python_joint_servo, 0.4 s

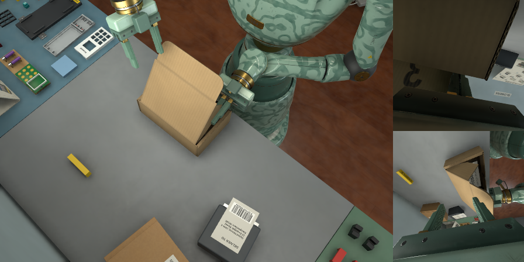R joints 81 45 -75 111 109 -85 7, 475 -109 252, 15 42 -90, -98 16 -9, 65. L joints 3 16 -52 106 -54 -68 104, 444 86 107, 99 6 -13, -7 100 -5, 2. Torso joints 357. Base. Camera 792 313 935, -32 -26 -91, -65 76 1
right.servo_j([1.421, 0.779, -1.308, 1.937, 1.909, -1.485, 0.119])
right.gripper.move(0.065)
left.servo_j([0.061, 0.271, -0.905, 1.859, -0.936, -1.182, 1.808])
left.gripper.move(0.002)
torso.move(0.357)
base.move(0.000, 0.000, 0.000)

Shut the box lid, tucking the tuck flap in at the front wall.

right.servo_j([1.528, 0.545, -1.377, 1.771, 2.083, -1.646, 0.127])
left.servo_j([0.062, 0.270, -0.904, 1.858, -0.933, -1.180, 1.809])
left.gripper.move(0.000)
